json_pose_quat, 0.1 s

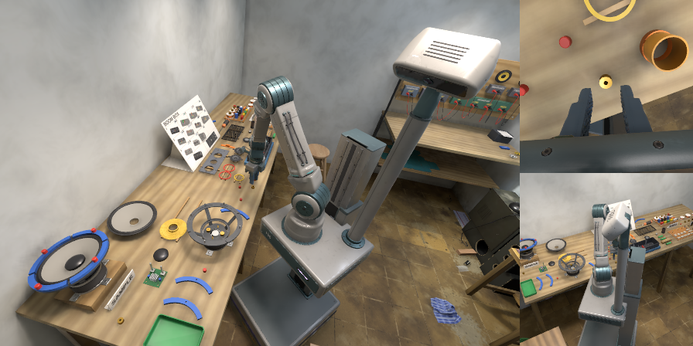R 26 -377 57, -1 -1 -100, -93 -37 1, 30. Base. Camera 630 359 848, -52 -60 -62, -80 59 10
{"arm": {"position": [0.026, -0.377, 0.057], "rotation": [0.005, 0.828, -0.561, -0.002], "gripper": 0.030}, "base": [0.000, 0.000, 0.000]}

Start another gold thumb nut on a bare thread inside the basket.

{"arm": {"position": [0.026, -0.376, 0.031], "rotation": [0.001, 0.828, -0.561, -0.002]}}
